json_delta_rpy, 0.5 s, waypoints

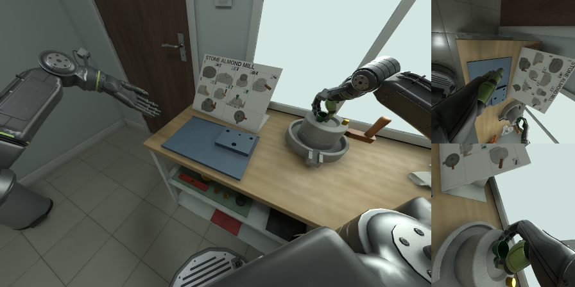R 395 -597 149, -7 -28 -96, 97 -22 -1, 35, tips 15 20 124, 23 70 125, 6 72 125, -10 43 56, -22 42 51. L 621 -9 262, -9 -100 4, -26 6 96, 30, tips 56 -104 75, 27 -144 97, 4 -154 102, -18 -145 97, -40 -124 85. Base. Camera 97 -31 475, 66 -25 -71, -36 -93 0

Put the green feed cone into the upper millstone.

{"right": {"position": {"x": 0.1, "y": 0.1, "z": -0.8}, "rotation": {"roll": 0.0, "pitch": 0.1, "yaw": 0.0}, "grip": 0.48, "thumb": {"thumb_x": 0.3, "thumb_y": -6.9, "thumb_z": 0.1}, "index": {"index_x": 0.3, "index_y": 7.7, "index_z": 0.0}, "middle": {"middle_x": 0.0, "middle_y": 7.0, "middle_z": 0.1}, "ring": {"ring_x": -0.3, "ring_y": -0.6, "ring_z": 0.3}, "little": {"little_x": 0.5, "little_y": -0.2, "little_z": 0.2}}, "left": {"position": {"x": 0.1, "y": -0.3, "z": 0.0}, "thumb": {"thumb_x": 0.1, "thumb_y": 0.2, "thumb_z": -0.3}, "index": {"index_x": -0.1, "index_y": 0.6, "index_z": 0.2}, "middle": {"middle_x": -0.1, "middle_y": -0.1, "middle_z": -0.2}, "ring": {"ring_x": 0.1, "ring_y": 0.0, "ring_z": 0.0}, "little": {"little_x": -0.2, "little_y": -0.5, "little_z": -0.4}}, "base": {"forward": -0.1, "left": 0.0, "turn_left": 0.0}}
